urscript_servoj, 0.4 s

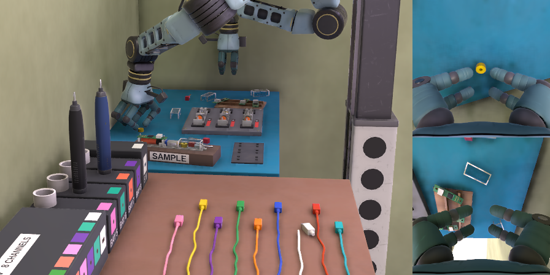R joints -24 2 15 126 8 -103 79, 280 -316 74, 0 1 -100, -1 -100 -1, 23, tips 19 -20 109, 19 20 109, -19 19 109, -19 -19 109. L joints 52 11 -86 58 -125 60 113, 507 39 4, 13 -8 -99, 51 86 0, 23, tips 19 20 109, 19 -19 109, -19 -19 109, -19 20 109. Torso joints 875. Base. Camera 160 1763 526, 9 -95 -30, -100 -9 0
servoj([-0.4221, 0.0330, 0.2654, 2.1992, 0.1457, -1.7957, 1.3786]) # right
rq_move(202) # right
set_thumb([0.019, -0.020, 0.109]) # right
set_index([0.019, 0.020, 0.109]) # right
set_middle([-0.019, 0.019, 0.109]) # right
set_ring([-0.019, -0.019, 0.109]) # right
servoj([0.9052, 0.1887, -1.4984, 1.0130, -2.1860, 1.0479, 1.9735]) # left
rq_move(202) # left
set_thumb([0.019, 0.020, 0.109]) # left
set_index([0.019, -0.019, 0.109]) # left
set_middle([-0.019, -0.019, 0.109]) # left
set_ring([-0.019, 0.020, 0.109]) # left
set_torso([0.875])
set_base([0.000, 0.000, 0.0000])

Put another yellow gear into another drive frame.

rq_move(201) # right
servoj([0.9008, 0.1824, -1.5001, 1.0009, -2.1890, 1.0387, 1.9719]) # left
rq_move(216) # left
set_thumb([0.019, 0.016, 0.109]) # left
set_index([0.019, -0.014, 0.109]) # left
set_middle([-0.019, -0.014, 0.109]) # left
set_ring([-0.019, 0.015, 0.109]) # left
